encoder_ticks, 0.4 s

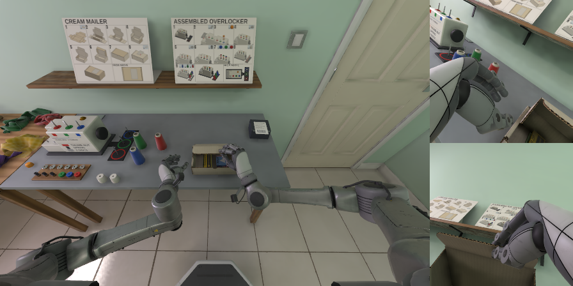R joints 39 46 -85 103 -82 -62 147, 564 -34 949, 75 58 -32, 41 -2 91, 0, tips 17 41 134, 24 54 135, 6 56 135, -11 58 131. L joints 13 38 -62 121 -43 -81 152, 546 150 904, 77 -42 -48, -53 -84 -11, 30, tips 15 -27 135, 25 -74 135, 7 -74 135, -12 -74 131. Torso joints 749. Base. Head 0 46. Camera 133 -1 1449, 69 0 -72, 0 -100 0
2491,2568,1085,3217,1120,1342,3722,0,17,41,134,24,54,135,6,56,135,-11,58,131,2201,2477,1347,3424,1563,1126,3776,30,15,-27,135,25,-74,135,7,-74,135,-12,-74,131,749,0,0,2048,2049,2570

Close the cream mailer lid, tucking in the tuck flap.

2490,2569,1086,3217,1122,1342,3723,0,19,72,120,20,36,126,5,48,130,-11,54,129,2411,2741,1375,3437,2141,1512,3618,61,12,-11,134,25,-91,135,7,-91,135,-12,-92,131,749,0,0,2048,2049,2570
